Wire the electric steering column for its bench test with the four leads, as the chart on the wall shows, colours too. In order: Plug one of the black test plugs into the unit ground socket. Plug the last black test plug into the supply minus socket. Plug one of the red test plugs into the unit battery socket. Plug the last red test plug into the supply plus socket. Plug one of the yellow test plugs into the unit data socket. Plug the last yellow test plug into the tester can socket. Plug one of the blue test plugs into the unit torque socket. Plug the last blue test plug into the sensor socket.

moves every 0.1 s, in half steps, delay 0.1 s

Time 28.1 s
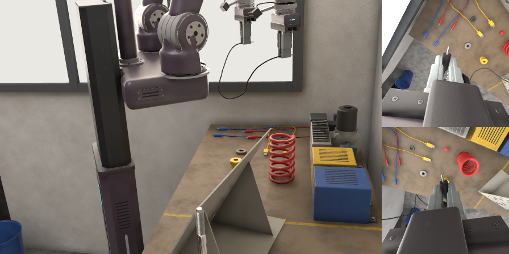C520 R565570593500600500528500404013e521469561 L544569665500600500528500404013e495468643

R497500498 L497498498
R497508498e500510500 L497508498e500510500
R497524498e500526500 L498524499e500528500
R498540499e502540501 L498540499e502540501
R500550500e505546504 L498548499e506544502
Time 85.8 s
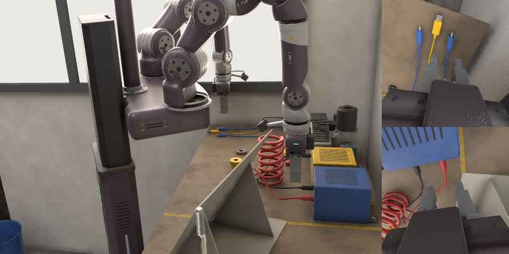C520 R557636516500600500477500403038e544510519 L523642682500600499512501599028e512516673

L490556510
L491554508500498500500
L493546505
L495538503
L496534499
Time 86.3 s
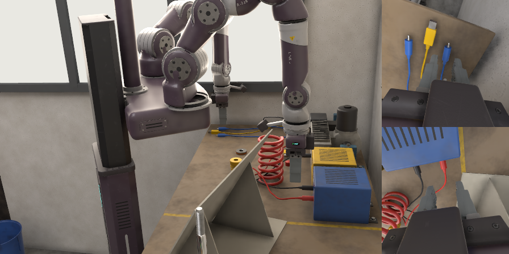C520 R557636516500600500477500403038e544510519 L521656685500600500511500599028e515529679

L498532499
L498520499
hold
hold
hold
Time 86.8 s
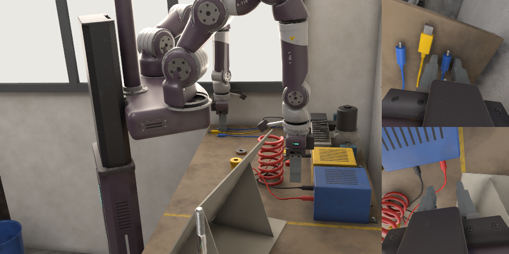C520 R557636516500600500477500403038e544510519 L521663685500600500511500599028e516536681

L498498499500500500472
hold
hold
hold
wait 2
L503470493
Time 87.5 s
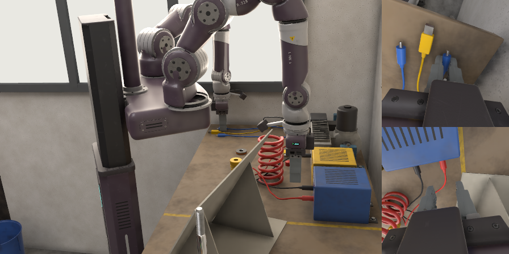C520 R557636516500600500477500403038e544510519 L521662685500600500511500599013e516536681

L508444481502500501500
L508432458502496501500
L502434433500490503500
L496448415499482502500
L489468404499478502500
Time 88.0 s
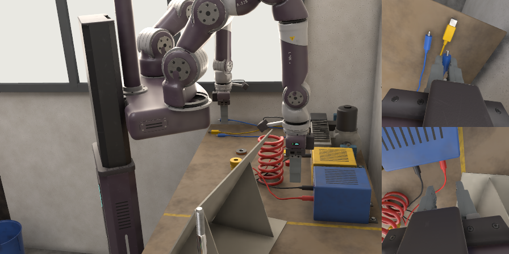C520 R557636516500600500476500403038e544510519 L522648673499600501505499600013e518523672

L481500405497480500500
Re501500498 L476524414497484500500e528528446
L477536436498488499500
L482540458498492499500
L487540477
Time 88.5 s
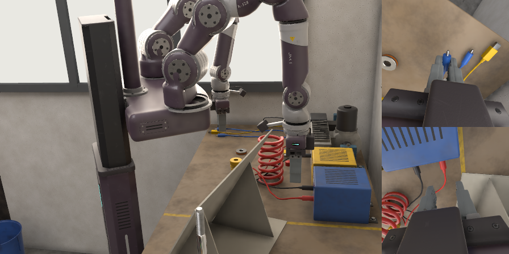C520 R557636515500600500477500403038e545510519 L517652652499600501490499599013e525524656

L493536489
L494536495500500500500
L498534499
L497520500
L497504500
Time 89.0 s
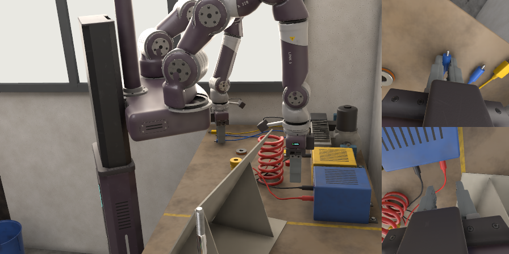C520 R557636516500600500477500403038e545510519 L516662649498600500489500599013e529536655

hold
hold
R519486521500504500492 L500498500500500500520
R543472542500510500500
R555466562500518500500 L499500502
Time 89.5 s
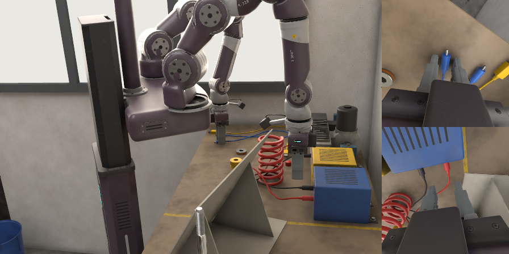C520 R560634518500600500474500403030e545509521 L516662649499600500489500599033e530537655

R561464577501526498500 L497498500
R557470589501540498500 L497488500
R547480599501554498500 L497474500
R536490606503564500500 L497464500
R526496608503572500500 L499458502
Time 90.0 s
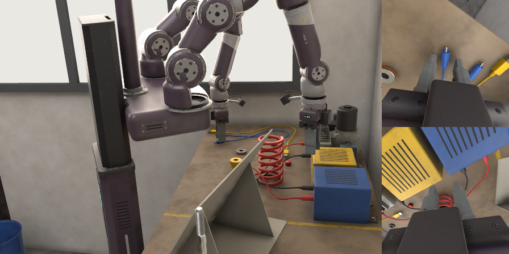C520 R575627541500600499441499419030e546506538 L516659650499600500489500599033e529534654

R518498612503574500500 L498456509500502500500
R513498612504570498500 L497458520500504500500
R508498614502568497500 L495466535500508500500
R503500615501566498500 L494476546500512500500
R498504614503562500500 L493482551500512500500
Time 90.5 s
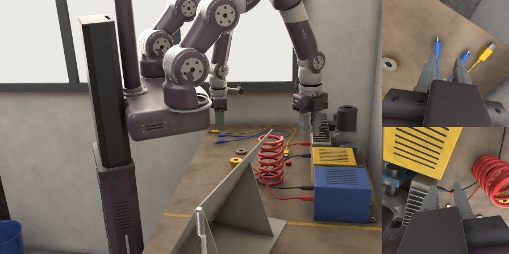C520 R580627571500600499404500472030e546510557 L516648655499600500493499600033e522522657

R494510613503558500500 L494482552500512500500
R488520608503548500500 L496484550500514500500
R480532605503538500500 L495484547500514500500
R477542599503526500500 L495486545500512500500
R475550592503518500500 L496486540501510498500
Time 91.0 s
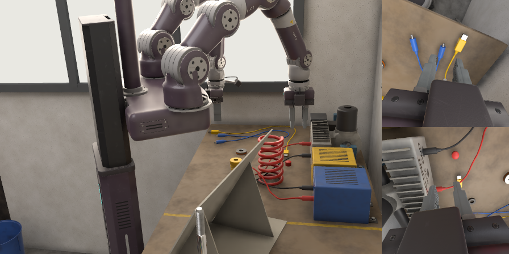C520 R577633600500600499401500517030e544518575 L514644670500600500506500600033e514517667

R476546575503512500500 L498488532501508498500
R481534556503508500500 L498490522
R489518530 L497494510500502500500
R495506509
hold
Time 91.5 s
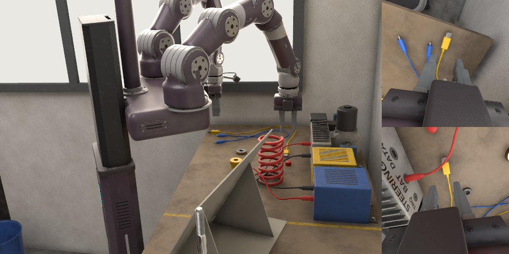C520 R573642616499600499403500525030e542529587 L514642677500600500511500599033e509515672

R500498497501500498500
R500498497
hold
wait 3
R498498496 L500498497
L501498496
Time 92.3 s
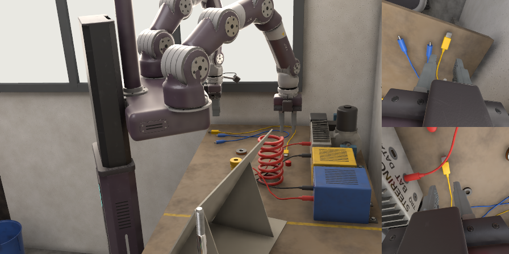C520 R573642616500600500403500525030e542530587 L514642677500600500511500599033e509515672

hold
R500498497
hold
hold
L496522499502508501500
L491546498502514501500
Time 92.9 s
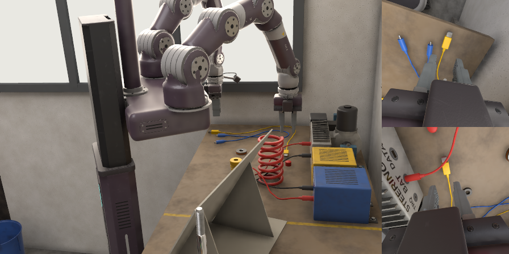C520 R573642616500600500403500525030e542529587 L514642676500600500511500599033e509515672

L491556498500514500500
L491556498500514500500
L494548498501510498500
L497538498501504498500
L500534497
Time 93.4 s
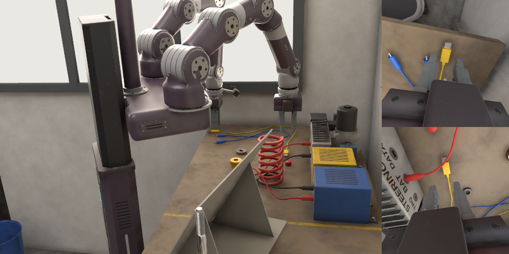C520 R573642616500600500403500525030e542529587 L512656676499600500523500597033e513529677

L498530496
L497518498
hold
hold
hold
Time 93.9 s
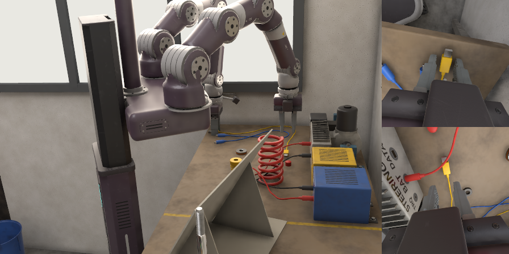C520 R573642616500600500403500525030e542529587 L512663676500600500524500597033e515536679

L500498497
L500498497500500500468
hold
hold
hold
hold
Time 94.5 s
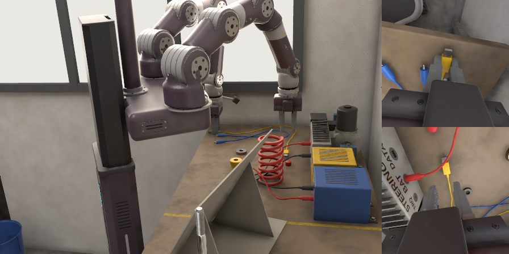C520 R573642616500600500403500525030e542529587 L512663676500600500524500597016e515536678

hold
R495528496
R494558495
R494566495500498500500
R494560498
R494554498
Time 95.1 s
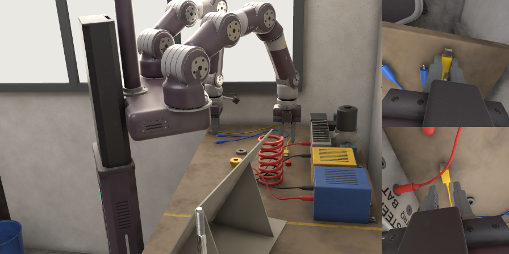C520 R572654615500600499403500524030e544537588 L512663676500600500524500597016e515536678

R498544496 L498498499
R497530490
R496518486
hold
hold
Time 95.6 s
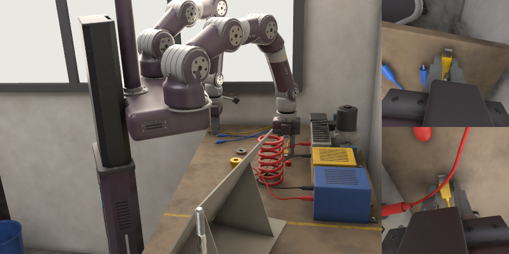C520 R571663614500600499403500524030e545546589 L512663676500600500524500597016e515536679

hold
hold
R500500497502500501470
hold
hold
hold
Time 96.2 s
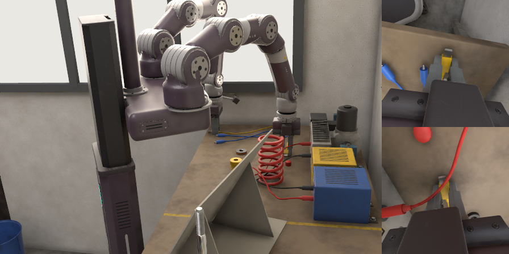C520 R571663614499600500403499524016e546546589 L512663676500600500524500597016e515536679

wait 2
R502496504 L501488498
R503490512 L504476498
R505474519501498498500 L511456496500502500500
R505456522 L518440497500504500500
R503438518500496500500 L521434496500504500500
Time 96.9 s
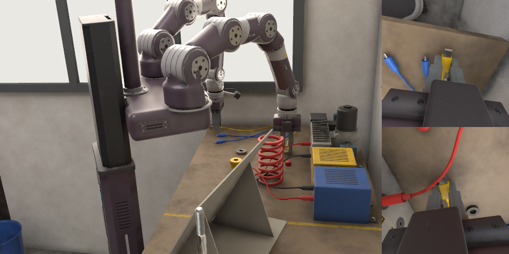C520 R573660617500600500403500523016e545545590 L514656676500600500525500597016e514531677

R501426511 L524432496500506500500
R501428506499494502500 L525436497499508502500
R499440502499492502500 L522448495499510502500
R498450499500492500500 L517458495500512500500
R497454498500490500500 L515460497500510500500
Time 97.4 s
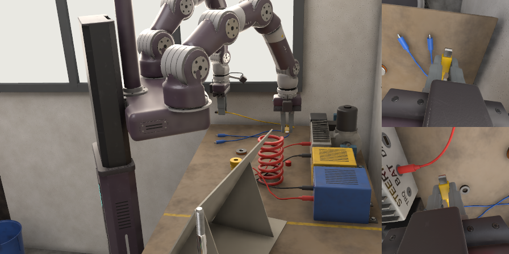C520 R573643620500600500402500518016e542532589 L521640675500600500532500595016e512515669

R497454498500490500500 L515458497500510500500
R494438495500480500500 L524442496500522500500
R492412491500466500500e490474490 L533418493500536500500e486440463
R490398487499458502500 L539404490500544500500
R488398483500454500500 L540406488499546502500
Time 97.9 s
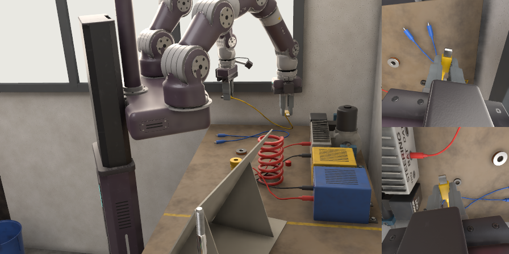C520 R572625619500600500400500497016e537521584 L528623675500600501552499586016e508503661

R486406479500446500500 L543410488499556502500
R486416476499438502500 L544420487500568500500
R487426472499430502500 L547428483500578500500
R486434466497426500500 L543434481497582500500
R487448469497436500500 L537446483497572500500
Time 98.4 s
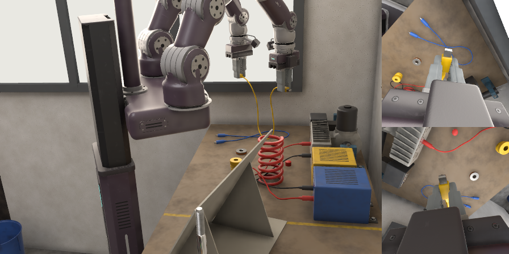C520 R569602613500600501418501443016e529504575 L539601671500600501592500540016e500491649

R489462478499454502500e491468485 L526462487500552500500e498498493
R494478488499474502500 L513480493500530500500e496502492
hold
R498498499500498500500
hold
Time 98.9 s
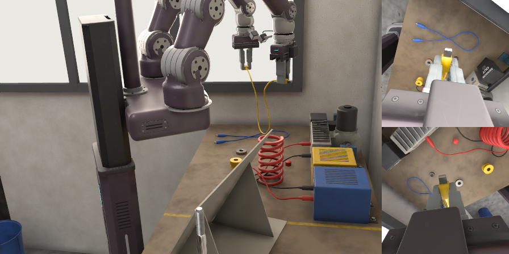C520 R567595609500600500438499422016e525498571 L544595669500600500600500508016e499490646

hold
hold
hold
hold
hold
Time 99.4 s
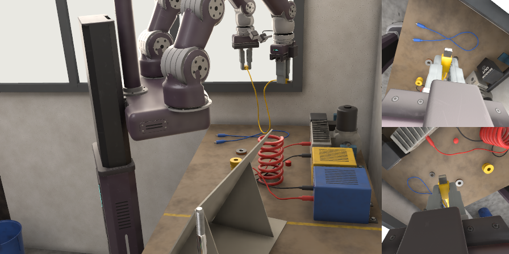C520 R567595609500600500438500422016e525498571 L544595669500600500600500508016e499490646

hold
L497498498
hold
hold
R496500492500494500500 L506500487500514500500
R492502484500488500500 L511502473500532500500
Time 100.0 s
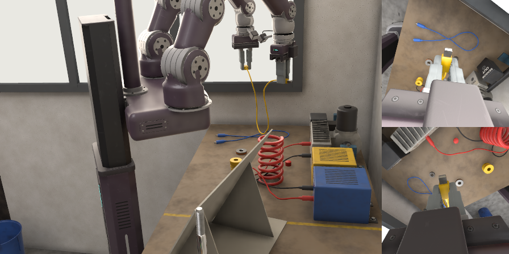C520 R567595610500600500438500422016e525498571 L544595669500600500600500508016e499490646

R487504474500480500500 L520504452500552500500
R485506468500472500500 L527506437498570499500
R483508463500468500500 L532506431498580499500
R483508463500468500500 L535508428498582499500
R483512463500470500500 L535512428498582499500
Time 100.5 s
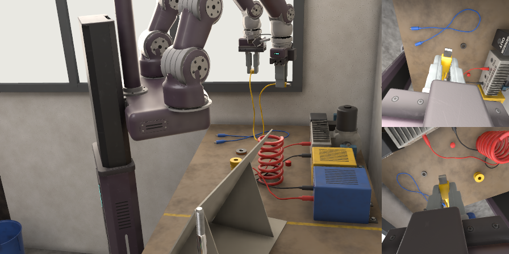C520 R564597603500600500456500410016e524496567 L550596656500600500590500456016e503491641

R486518466500474500500 L533518429498582499500
R495532468498480499500 L537532432498580499500
R502548468498488499500 L537548435498576499500
R509562469 L537562438498574499500
R512568469 L537568440498570499500
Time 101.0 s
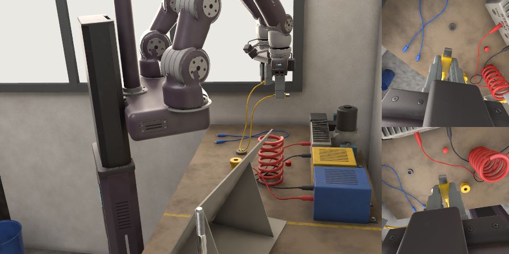C520 R562605594500600500476500403016e525496565 L560604637500600500535500406016e512497633

R514572470500500500500 L537572445498564499500
R516572474 L536574449498552499500
R516578477500500497500 L536580455500536497500
R521580481 L539584464500520497500
R521580483 L538582472498510496500
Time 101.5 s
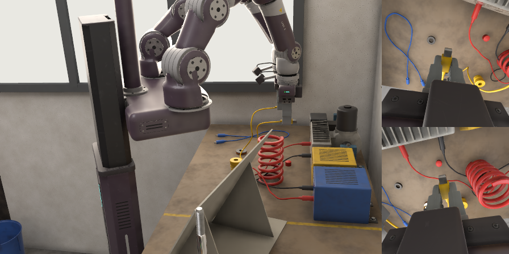C520 R567625586499600500477500403016e537508568 L571625623499600500483500402016e527513625

R522576485500500497500 L536578475498506496500
R517558488 L528560481
R509538492 L517540488500502497500
R501518496 L505518494
L498504499
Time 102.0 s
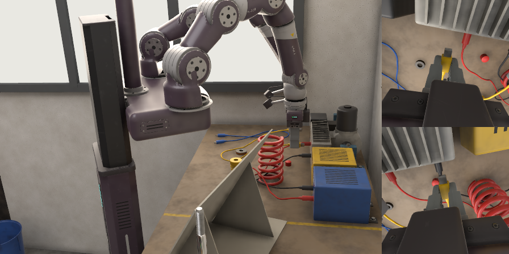C520 R572644583500600499477499403016e547522569 L580643617501600500476500403016e536531621

hold
hold
hold
hold
R499498502 L499498502
R498498503
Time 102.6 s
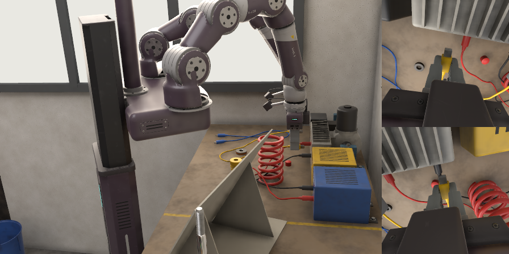C520 R572644583501600499477500403016e547523569 L580644617501600500476500403016e536531621

L499498502
hold
hold
hold
R496504476 L497502475
R493510451 L496508448
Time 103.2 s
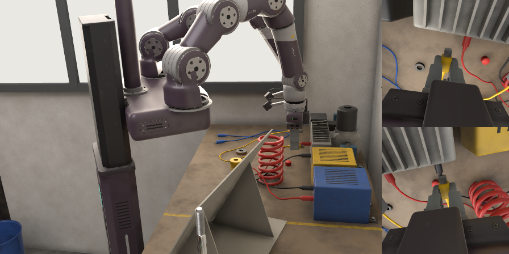C520 R572644583501600499477500403016e547523570 L580644617501600500476500403016e536532621

R493512435501500498500 L496512435502500501500
R492514433 L495514432
R492522443 L497522439
R493528454 L499526450
R501522470 L503522467497500500500
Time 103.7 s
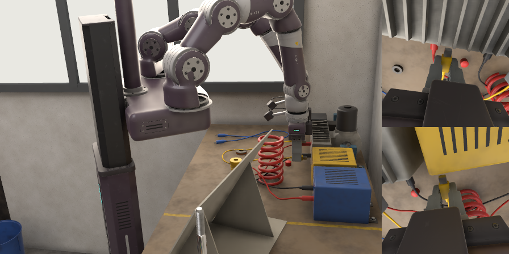C520 R570649568501600501477501403016e551524560 L579648601500600501477501403016e536536610

R509512482 L507514478
R513504490 L512506489
R515498494 L514500496
R517498495 L517498498
R521498496 L520498498
